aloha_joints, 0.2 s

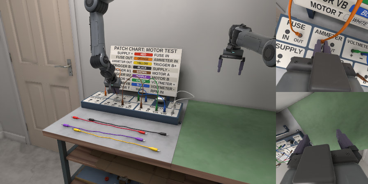R joints -2 4 -31 108 13 -103 18, 369 -78 1122, 1 2 -100, 1 -100 -2, 94. L joints -11 68 -88 82 47 -20 93, 133 537 953, 57 19 -80, 31 -95 0, 11. Torso joints 771. Base. Camera -732 -156 1353, 80 49 -34, 52 -85 1
[-0.200, 1.180, -1.528, 1.427, 0.829, -0.353, 1.631, 0.12, -0.037, 0.063, -0.534, 1.878, 0.219, -1.804, 0.309, 1.00, 0.771, 0.000, 0.000, 0.000]

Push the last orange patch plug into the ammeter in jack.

[-0.193, 1.179, -1.523, 1.420, 0.813, -0.349, 1.639, 0.00, -0.038, 0.062, -0.534, 1.878, 0.220, -1.804, 0.309, 1.00, 0.771, 0.000, 0.000, 0.000]
